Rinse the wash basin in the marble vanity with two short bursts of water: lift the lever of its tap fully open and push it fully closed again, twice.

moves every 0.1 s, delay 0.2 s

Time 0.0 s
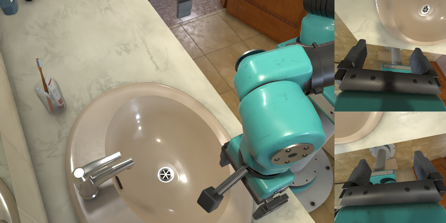C556 R505630430500600500456500590094 L535626299500600500456500590094

hold
L497501503500500501500
L492503508499500502495
L482508518497500505500
L472513529496500509497
L467516535495500510500
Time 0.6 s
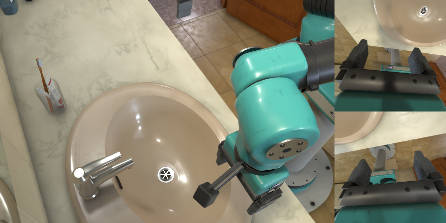C556 R505630430500600500456499590094 L532627302497600498456500590089

L465517536495500511496
L463518535495500511500
L464517534495500511497
L463519534494500511500
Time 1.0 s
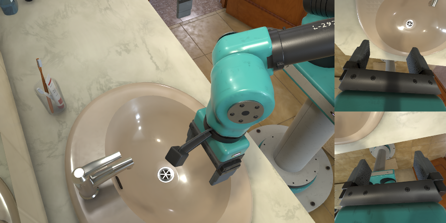C556 R506630430500600500456499590094 L516635319480598490456500590082

L462520533494500511496
L461522531495500511500
L462522529495500512497
L461525525495500512500
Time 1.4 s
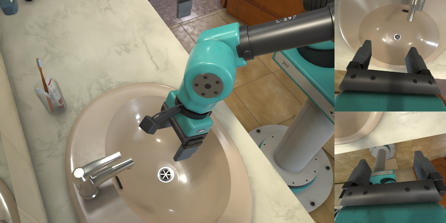C556 R506630430500600500456499590094 L499644333465592482456501590075

L461528519495500511500
L467527511496500509500
L479519503497501507500
L489510499
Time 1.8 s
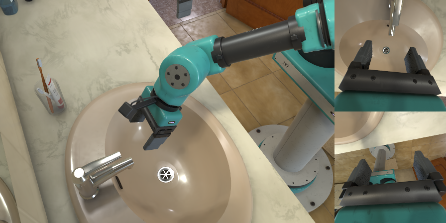C556 R505630430500600500456499590094 L485654342453585477456500590072

hold
L499500499500500501500
hold
L500500499500500500486
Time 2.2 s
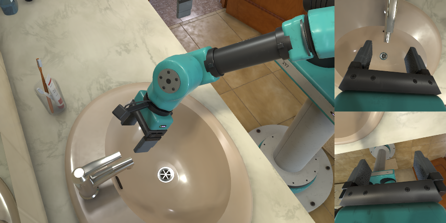C556 R505630430500600500456500590094 L480658342449582475457500590072

L496503497499500501500
L489509494498499503484
L481518489497499506500
L474525485497500508496
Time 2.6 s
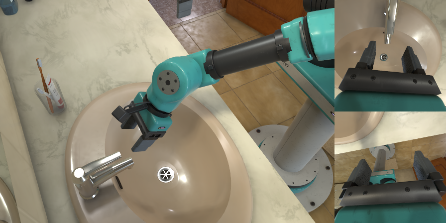C556 R505630430500600500456500590094 L478659341447581474456500590051

L474525485497500507500
L477522488497500507500
L484515492497500505500
L490510494498500503460
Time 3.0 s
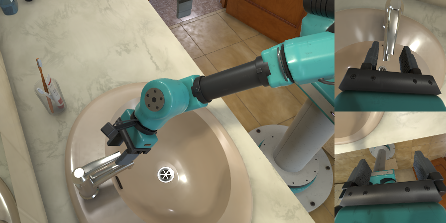C556 R505630430500600500456499590094 L469668335440574470456500590047

L494505497499500502460
L497503499500500501462
L499501500
hold
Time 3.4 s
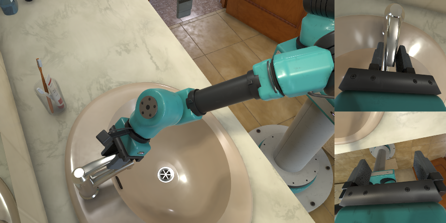C556 R506630430500600500456500590094 L465672333437571468455500590025

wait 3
L499497499
L498494499
L495488498
L493485497
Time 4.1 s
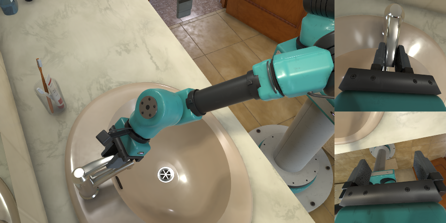C556 R505630430500600500456500590094 L464672333437571469455500590024

L492485496
L492486496
L494489497
L497492499
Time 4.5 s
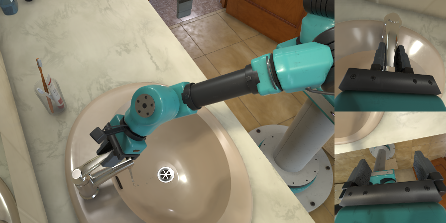C556 R505630430500600500456500590094 L462666332437571469456500590024

L497493499
L497493499499500502500
hold
hold
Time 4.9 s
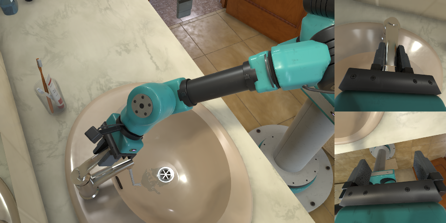C556 R505630430500600500456500590094 L461665332438572469456500590024

hold
hold
hold
hold
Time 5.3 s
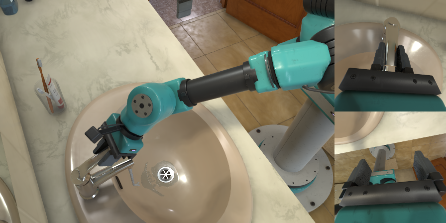C556 R505630430500600500456500590094 L461665332438572469456500590024

L498495499
L500498500
L503505502
L507512504
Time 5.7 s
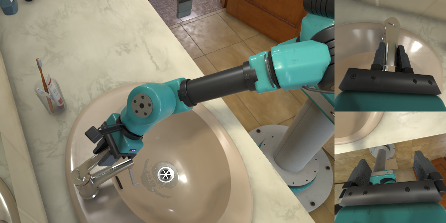C556 R505630430500600500456500590094 L461665332438572469455500590024

L509518505
L508519504
L505516503
L503512502
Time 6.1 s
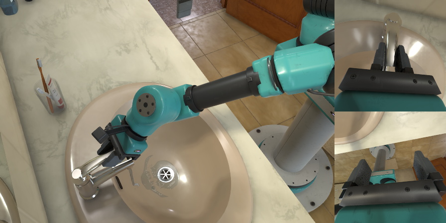C556 R506630430500600500456500590094 L463669333436570468455500589024

L501508501
hold
hold
hold
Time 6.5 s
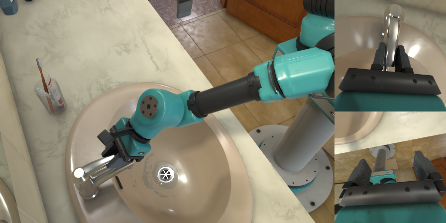C556 R506630430500600500456500590094 L465672333436570468455500589024

L500503500
L499499500
L497492499
L494485497
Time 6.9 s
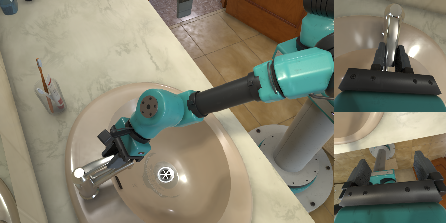C556 R506630430500600500456500590094 L465672333436570468455500589024

L491482496
L491483496
L493488497
L496491498
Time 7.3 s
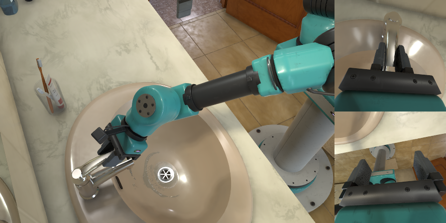C556 R505630430500600500456500590094 L462667332437571469456500590024

hold
hold
hold
hold
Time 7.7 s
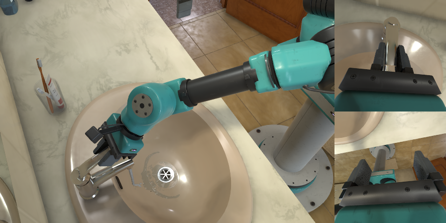C556 R505630430500600500456500590094 L461665332438572469456500590024

L498495499
L499498500
L503504502
L507511504
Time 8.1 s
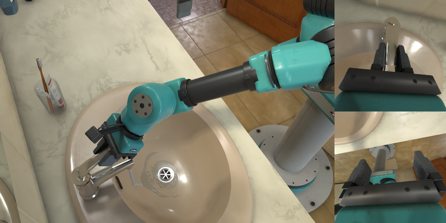C556 R505630430500600500456500590094 L461665332438572469456500590024

L509517505
L508519504
L505516503
L503512501
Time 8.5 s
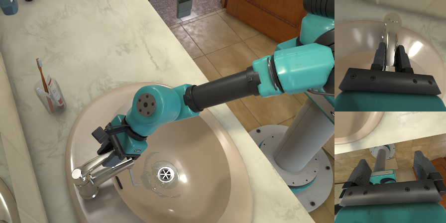C556 R506630430500600500456500590094 L464670333436570468455500589024

L501508501
hold
hold
hold
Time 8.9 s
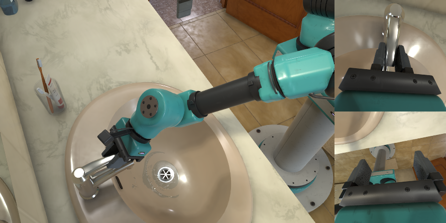C556 R506630430500600500456500590094 L465673333436570468455500590024

hold
L500504500
L500503500501500499540
L501502501500500499540
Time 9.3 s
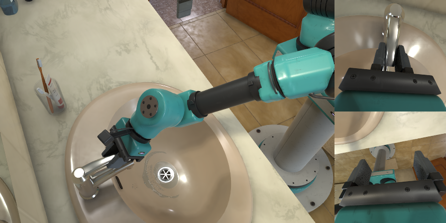C556 R506630430500600500456500590094 L465673333436570468455500590024

L502502501500500499540
L504500502501500500540
L508499504501500500540
L515498507500500500540
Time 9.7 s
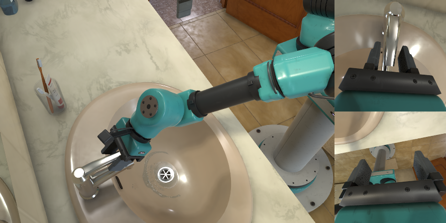C556 R505630430500600500456500590094 L465673334437571468455500590049

L522495511
L529489514
L534483518
L537475519
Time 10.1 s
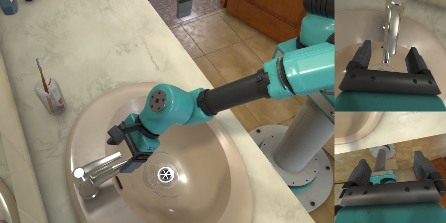C556 R505630430500600500456500590094 L473671337436570468455500589085

L536470518500500499500
L528473514
L517482509
L509490504
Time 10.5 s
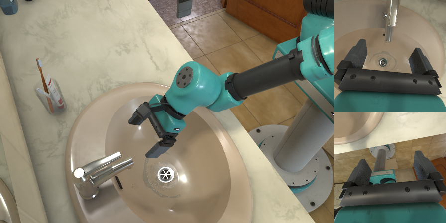C556 R506630430500600500456500590094 L487661344436570468455500589094

hold
hold
hold
hold
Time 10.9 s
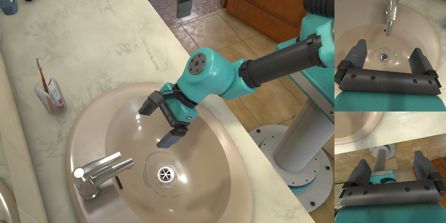C556 R506630430500600500456500590094 L492656347437571468455500589094

hold
hold
hold
hold
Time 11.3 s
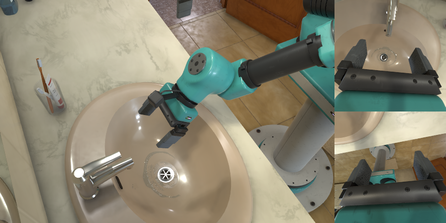C556 R506630430500600500456500590094 L492656347437571468455500589094

hold
hold
hold
hold
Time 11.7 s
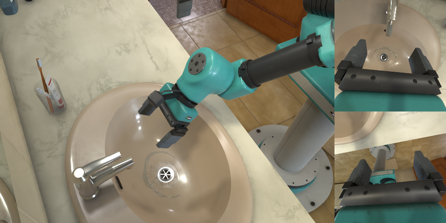C556 R506630430500600500456500590094 L492656347437571468455500589094

hold
hold
hold
hold
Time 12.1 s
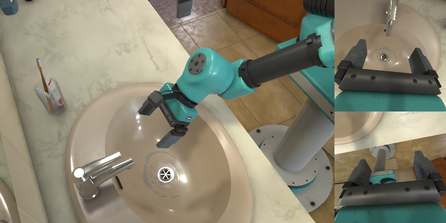C556 R506630430500600500456500590094 L492656347437571468455500589094

done
